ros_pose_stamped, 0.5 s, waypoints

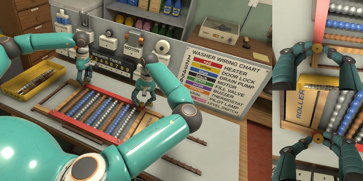R 572 -192 70, 0 0 -100, -34 94 0, 25, tips 0 -22 145, 12 21 146, -12 20 146. L 570 136 71, 1 0 -100, -100 -8 -1, 25, tips 0 22 145, 12 -20 146, -12 -19 146. Base. Camera -93 -379 710, 73 25 -64, 41 -91 11
right_pose: {position: {x: 0.5723, y: -0.1922, z: 0.0697}, orientation: {x: 0.175, y: -0.985, z: 0.001, w: 0.002}}
right_gripper: {position: 0.0253}
right_thumb: {thumb_x: 0.0000, thumb_y: -0.0220, thumb_z: 0.1452}
right_index: {index_x: 0.0115, index_y: 0.0213, index_z: 0.1464}
right_middle: {middle_x: -0.0115, middle_y: 0.0196, middle_z: 0.1459}
left_pose: {position: {x: 0.5702, y: 0.1363, z: 0.0706}, orientation: {x: -0.735, y: 0.679, z: -0.004, w: 0.002}}
left_gripper: {position: 0.0248}
left_thumb: {thumb_x: 0.0000, thumb_y: 0.0222, thumb_z: 0.1455}
left_index: {index_x: 0.0115, index_y: -0.0204, index_z: 0.1463}
left_middle: {middle_x: -0.0115, middle_y: -0.0190, middle_z: 0.1464}
base: {forward: 0.0000, left: 0.0000, turn_left: 0.000}

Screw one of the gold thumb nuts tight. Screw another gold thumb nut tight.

right_pose: {position: {x: 0.5732, y: -0.1912, z: 0.0693}, orientation: {x: 0.700, y: -0.715, z: -0.001, w: 0.004}}
right_gripper: {position: 0.0310}
right_thumb: {thumb_x: 0.0000, thumb_y: -0.0252, thumb_z: 0.1452}
right_index: {index_x: 0.0115, index_y: 0.0235, index_z: 0.1465}
right_middle: {middle_x: -0.0115, middle_y: 0.0226, middle_z: 0.1459}
left_pose: {position: {x: 0.5700, y: 0.1356, z: 0.0706}, orientation: {x: -0.989, y: 0.147, z: -0.005, w: 0.000}}
left_gripper: {position: 0.0318}
left_thumb: {thumb_x: 0.0000, thumb_y: 0.0240, thumb_z: 0.1454}
left_index: {index_x: 0.0115, index_y: -0.0225, index_z: 0.1463}
left_middle: {middle_x: -0.0115, middle_y: -0.0239, middle_z: 0.1464}
base: {forward: 0.0000, left: 0.0003, turn_left: 0.000}
